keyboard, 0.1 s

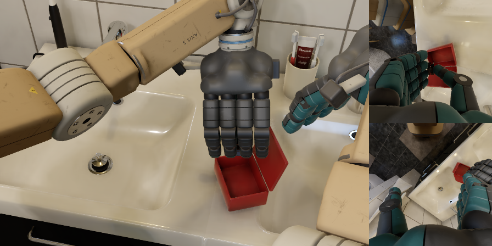R 230 472 412, 0 100 0, -54 0 84, 156, tips 0 -96 181, 43 93 184, 14 93 184, -14 93 184, -43 93 184. L 96 677 610, 6 92 -39, 14 38 92, 12, tips 0 21 179, 43 -18 183, 14 -18 183, -14 -18 183, -43 -18 183. Camera 1666, 0 72 70, 100 1 0

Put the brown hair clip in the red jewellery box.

L> x12
